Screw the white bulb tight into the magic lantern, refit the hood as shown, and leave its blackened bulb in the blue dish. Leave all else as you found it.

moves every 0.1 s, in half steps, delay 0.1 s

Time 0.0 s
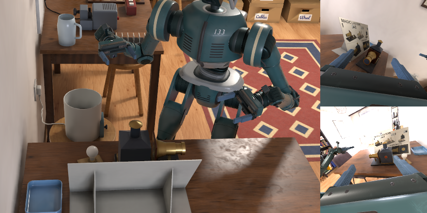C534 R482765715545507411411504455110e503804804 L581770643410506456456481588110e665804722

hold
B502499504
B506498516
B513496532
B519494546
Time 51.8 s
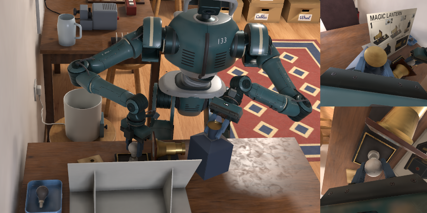C534 R500811623500600500561501420043e444758672 L564770604453556432418500557036e655773660

R500502500498612499500
R500504500498612499500
R500504500498612500500
R500504500500610500500
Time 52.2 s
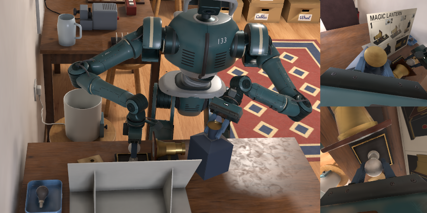C534 R501811623500600500481500402043e444760672 L564770604453556432418500557036e655773660

R500504500498610500500
R500504500498612500500
R500504500500612498500
R500504500500612498500e500504502
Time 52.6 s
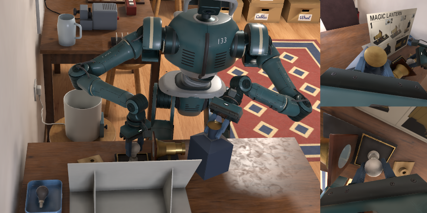C534 R501811623500600500415500448043e445763673 L564770604453556432418500557036e655773660

R500504500500610500500
R500504500500612500500
R500504500500612498500
R500504500500610498500
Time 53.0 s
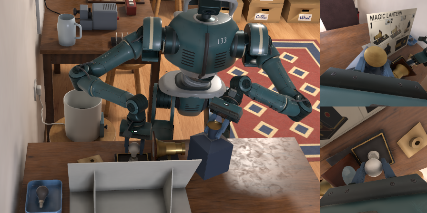C534 R501811623500600500404500529043e445764673 L564770604453556432418500557036e655773660

R500504500500610498500
R500504500500610498500
R500504500500612498500
R500504500500604500500
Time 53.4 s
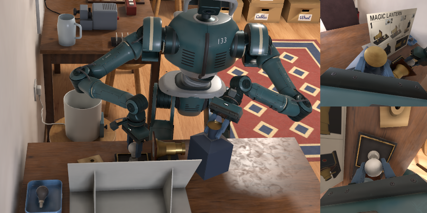C534 R501811623500600500457500590043e446767673 L564770604453556432418500557036e655773660

R500504500500566500500
hold
hold
hold
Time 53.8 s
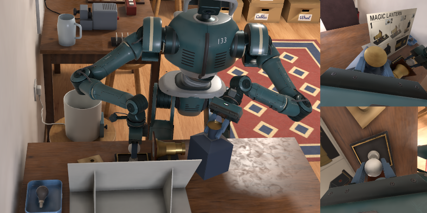C534 R501812623500600500494500600043e447768673 L564770604453556432418500557036e655773660

R500504500500494500511
R500504500500482500500
R500502500500448500500
R500498500498412500500
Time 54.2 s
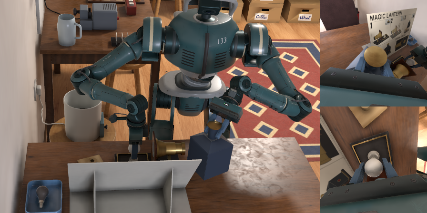C534 R501812623500600501484499599054e446768673 L564770604453556432418500557036e655773660

R500498500498396500500
R500500500500394500500
R500500500500394500500
R500500500500394500500
